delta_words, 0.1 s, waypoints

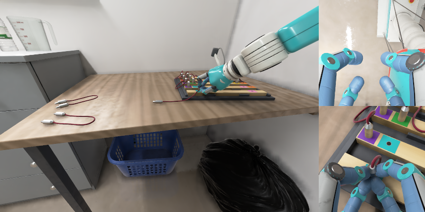R 176 157 448, -34 64 69, 84 54 -8, 2, tips 0 -11 120, 14 0 121, 0 4 116, -5 0 117. L -310 -105 -11, 4 99 -16, 51 12 85, 34, tips 0 24 123, 24 0 123, 0 -24 123, -24 0 123. Base. Head -14 29. Camera 204, 0 48 88, 100 0 0

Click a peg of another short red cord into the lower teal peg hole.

R down 8 tipnear 1 close 2t500528475i459500452m500469465r532500464 L away 1 open 1t500500500i500500500m500500500r499500501 B500500500
